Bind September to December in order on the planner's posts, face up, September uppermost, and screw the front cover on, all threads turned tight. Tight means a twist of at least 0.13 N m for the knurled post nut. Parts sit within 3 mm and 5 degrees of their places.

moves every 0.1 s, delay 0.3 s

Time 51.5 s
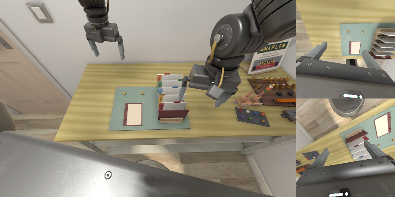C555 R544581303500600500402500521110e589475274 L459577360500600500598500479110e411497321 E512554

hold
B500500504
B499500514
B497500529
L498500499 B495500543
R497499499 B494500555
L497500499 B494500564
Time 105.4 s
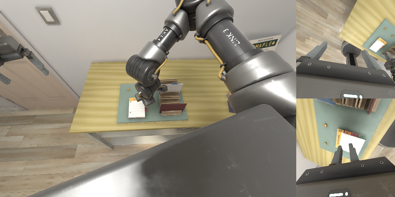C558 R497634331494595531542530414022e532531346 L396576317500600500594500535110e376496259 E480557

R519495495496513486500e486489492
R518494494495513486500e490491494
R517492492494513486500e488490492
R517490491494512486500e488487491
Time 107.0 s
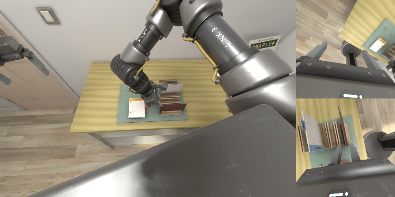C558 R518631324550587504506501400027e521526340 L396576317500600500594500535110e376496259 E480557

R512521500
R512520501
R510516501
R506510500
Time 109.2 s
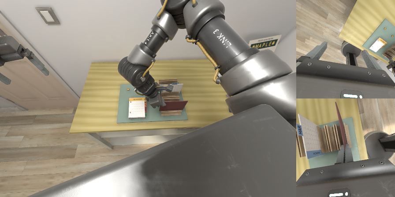C558 R522630325547588505508502400002e526525342 L396576317500600500594500535110e376496259 E480557

R469486505502487514500
R471490507502486515500
R473492507502486515500
R474494507502486514500
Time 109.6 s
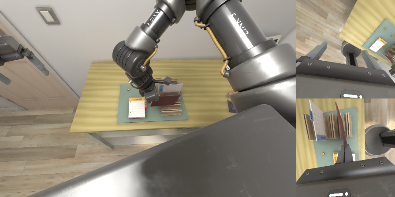C558 R510622326529595513523506403002e529515340 L396576317500600500594500535110e376496259 E480557

R476496507502486514500
R478498508503486514500
R481500508503486514500
R483503508504486513500e518508508
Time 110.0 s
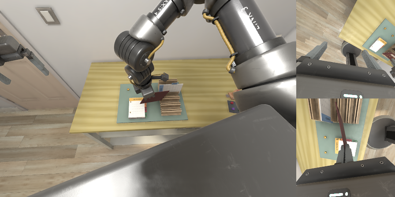C558 R499619329507598519539515409002e534513341 L396576317500600500594500535110e376496259 E480557

R485505508504486513500e520512509
R486507507505486513500
R488508506505486513500
R490510505506486513500
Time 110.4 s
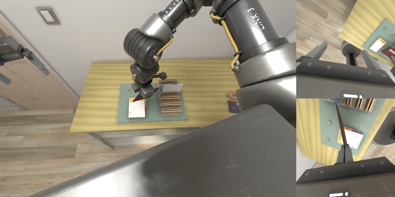C558 R492620332485596523552528419002e542516344 L396576317500600500594500535110e376496259 E480557

R491510506507487513500
R492511505507487513500
R493512503508487513500
R496513501509488513500
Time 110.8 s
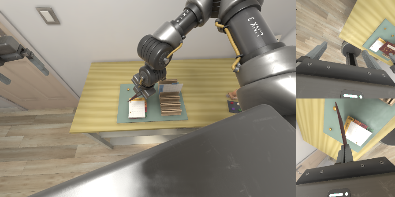C558 R487624334464590526560544433002e553527349 L396576317500600500594500535110e376496259 E480557

R498513499509489512500
R500512498509491511500
R500511497509493511500
R501510495509494510500
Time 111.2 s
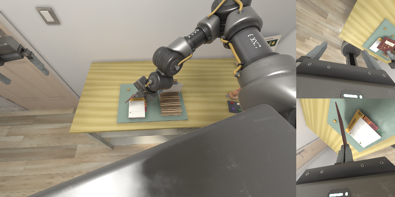C558 R485629335445579528561561449002e570546352 L396576317500600500594500535110e376496259 E480557

R502509495509495509500
R502508494508495508500
R502508493508496508500
R502507492509497508500
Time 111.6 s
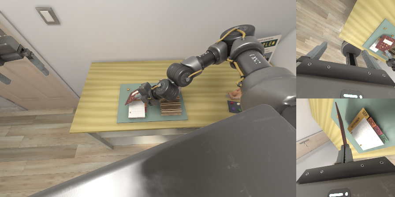C558 R485633334433567531556574463002e587568347 L396576317500600500594500535110e376496259 E480557

R503507491509497508500e526549467
R503507490510497509500e523547465
R504508489511497510500e520546462
R506509485513498511500e517547457
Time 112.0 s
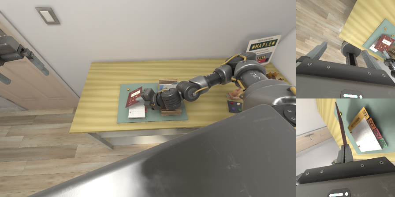C558 R487636331425557535550582474002e599587336 L396576317500600500594500535110e376496259 E480557

R507509482515499512500e513544455
R508511481515500512500
R508513482513501510500
R505515487509501507500
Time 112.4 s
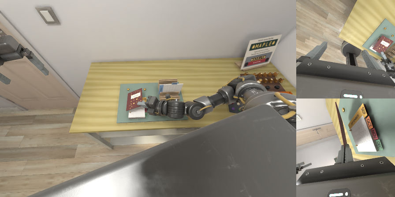C558 R489640325417540540539591489002e606604320 L396576317500600500594500535110e376496259 E480557

R502515493
R500510498502500501500
hold
hold
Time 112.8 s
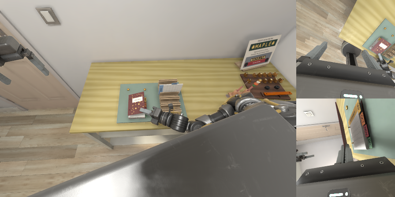C558 R491646320415526545529596501002e608614309 L396576317500600500594500535110e376496259 E480557

hold
R500503500
R500507500
R500509500
R500508500
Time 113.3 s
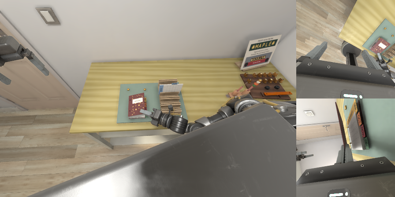C558 R491647320414525545529596502002e608614309 L396576317500600500594500535110e376496259 E480557

R500507500
R500506500
hold
hold
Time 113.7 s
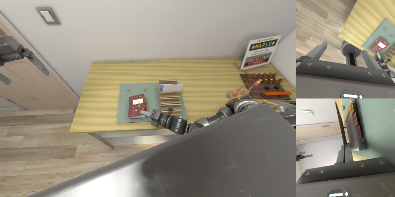C558 R491650320414525545529596502002e607615308 L396576317500600500594500535110e376496259 E480557

R500500500
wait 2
R500500500500500500520 L508507501502502499500
R501500499 L517516504505504498500
R508498495 L528528507509507497500
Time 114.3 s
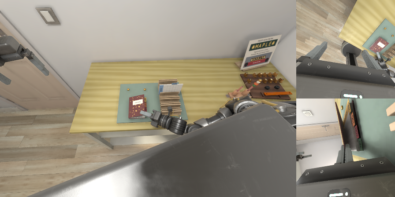C558 R491651320414525545529596502002e607615308 L396576317500600500594500535110e376496259 E480557

R516494491 L536535509512509496462
R521489491500499498500 L541538510513510496500
R520484494499498495500 L544538510514510495460e493524512
R511477504499497490500 L545537510515510495460
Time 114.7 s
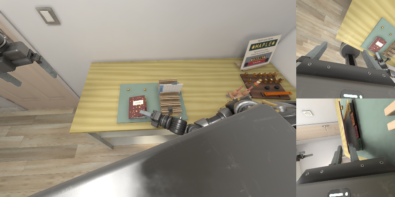C558 R493651319414525545529596502022e610614306 L403584319503600508596495528110e373503261 E480557

R500472514498496486500e503469532 L546537509516510495460
R492472522498494483500 L546536509516508495460
R489477525498494483504 L546536507516507495460
R490484526498495484500 L547534505516506495460e508535526
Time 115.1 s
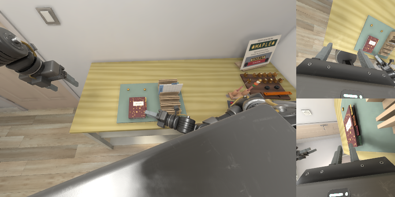C558 R499644319416534542538592502022e615605312 L420599324511596526598486513066e371513267 E480557

R491490527497497485506 L548533503516506496470e514537529
R492494528497497486500 L548532501515504496500e519540531
R491496528497497486503 L548532499514503496500
R490497531496497485500 L548532497514501497500
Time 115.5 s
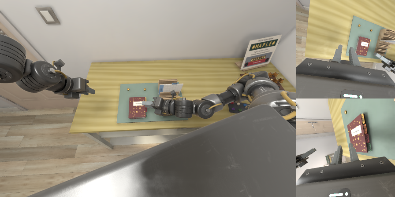C558 R495635328423553535557582503028e609586331 L439613326520587545598478500008e375526277 E480557

R490499534495497484503 L548531495514500497500
R492500535495496482500 L548530493513499497500
R494502533495496481500e453452519 L548529492512498498500e543554525
R497504529495496482500e458461513 L546527491511498498500e542556516
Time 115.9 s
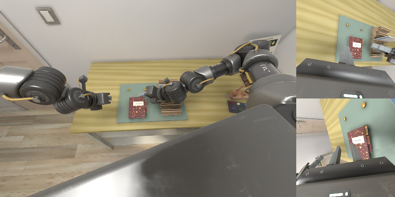C558 R491634340433568530571570502034e594563346 L458626326525576560596475492000e385545290 E480557

R500506525495495483500 L544525491510497498500e535559508
R502508522495495483500 L543525490510496497500e543539509
R503509521495495483503 L543524489509496498500e562515520
R506512519494494482500 L537522490508496499500e568504520
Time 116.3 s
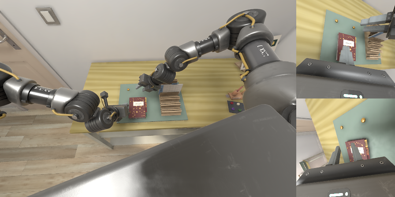C558 R489635353450584522586551503034e578548351 L477637323525565571596473491000e401568297 E480557

R509513518494494482500 L531518492507497499500e560506512
R509514516494494482500 L519515496504498499500e538508505
R508514515495493482500 L510512499502499499500e525503503
R508517515495494483500 L503512501e516499502
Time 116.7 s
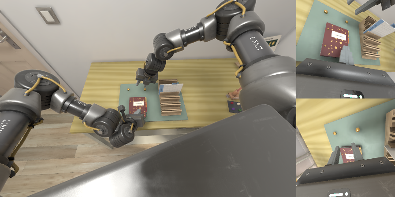C558 R491639361470595512595530507037e564543352 L493646319522556580596472493000e424573303 E480557

R508522514495494485500 L501511502e512499502
R507523510496496489500 L501511502e511500502
R504520506498498494500 L502511502
R502513502 L501508502
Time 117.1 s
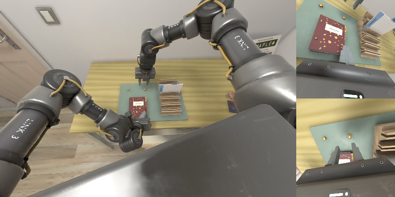C558 R495645367492600503599507514037e549544352 L497652319522553582595471494000e433574304 E480557

R500506500
hold
hold
hold
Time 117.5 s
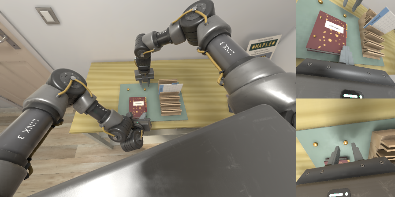C558 R496652370500600500599500517037e543548351 L497655320522553582595471493000e435574304 E480557

hold
R500509500
R500518500
R501521500
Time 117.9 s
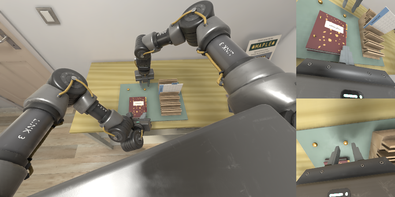C558 R496652370500600500599500517037e543548351 L497654320522552582595471493000e436574304 E480557

R500518501
R500512500
R500507500
R500503500
